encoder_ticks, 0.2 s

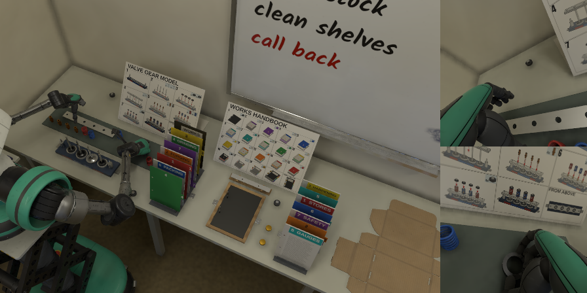R joints 35 26 -50 76 20 -49 69, 574 -107 3, 4 37 -93, 95 -31 -8, 24, tips 17 20 106, 17 74 107, 7 45 63, -10 41 57, -22 41 52. L joints 38 31 -40 89 13 -76 57, 584 217 102, 1 0 -100, -93 -37 -1, 96, tips 15 11 124, 21 -102 125, 4 -102 125, -12 -102 122, -28 -96 106. Torso joints 298. Base. Camera -273 -937 1576, 54 25 -80, 46 -89 3
2446,2342,1483,2917,2276,1496,2836,24,17,20,106,17,74,107,7,45,63,-10,41,57,-22,41,52,2479,2399,1588,3057,2194,1184,2694,96,15,11,124,21,-102,125,4,-102,125,-12,-102,122,-28,-96,106,298,0,0,2048

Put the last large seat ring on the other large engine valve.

2430,2348,1493,2978,2247,1443,2876,9,16,23,106,17,71,106,7,44,63,-10,43,56,-22,42,51,2478,2402,1583,3049,2208,1210,2667,78,15,-2,125,21,-91,125,4,-90,125,-12,-90,122,-28,-91,109,298,0,0,2048
